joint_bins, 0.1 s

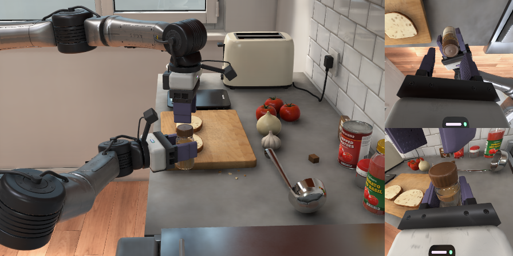R joints 69 25 -94 94 -27 -57 -76, 666 -31 1023, 97 25 0, 25 -97 0, 42. L joints 94 -3 -88 42 -88 94 -152, 660 -29 1107, 0 0 -100, -30 -95 0, 54. Torso joints 367. Base. Camera 541 -1011 1516, 13 90 -41, 99 -14 0

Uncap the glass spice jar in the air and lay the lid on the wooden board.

128 128 128 128 128 128 128 87 128 126 128 125 128 128 125 146 128 128 128 128
